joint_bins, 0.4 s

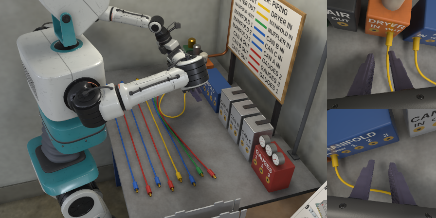R joints 103 15 -116 91 -109 58 -56, 587 -36 939, 49 6 -87, -53 -77 -35, 29. L joints 92 40 -101 80 87 -54 46, 645 192 940, 40 -22 -89, 2 -97 25, 29. Torso joints 390. Base. Camera -178 -1025 1815, 40 68 -61, 86 -51 0

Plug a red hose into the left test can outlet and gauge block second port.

141 154 117 165 135 165 173 58 144 127 103 160 87 115 219 58 127 128 128 128
